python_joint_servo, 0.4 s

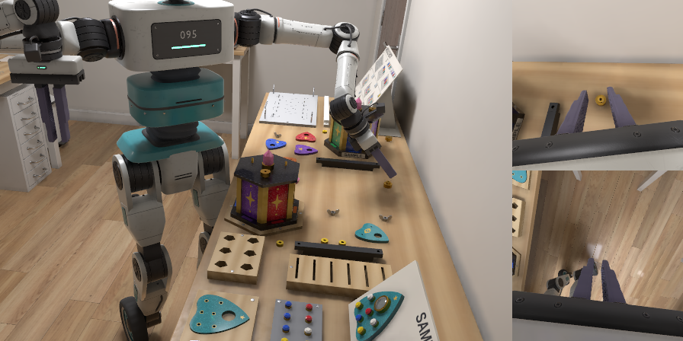R joints 125 81 -103 116 -75 107 -115, 350 -389 287, 0 0 -100, -48 -88 0, 16. L joints 83 65 -112 104 -140 79 -63, 484 501 58, 29 57 -77, 89 -46 0, 39. Torso joints 394. Base. Camera 1331 -503 683, -75 47 -46, 51 86 4
right.servo_j([2.176, 1.411, -1.791, 2.025, -1.317, 1.866, -2.002])
right.gripper.move(0.016)
left.servo_j([1.450, 1.138, -1.950, 1.809, -2.439, 1.373, -1.092])
left.gripper.move(0.039)
torso.move(0.394)
base.move(0.000, 0.000, 0.000)

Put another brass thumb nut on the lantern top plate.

left.servo_j([1.406, 1.128, -1.989, 1.829, -2.588, 1.359, -1.034])
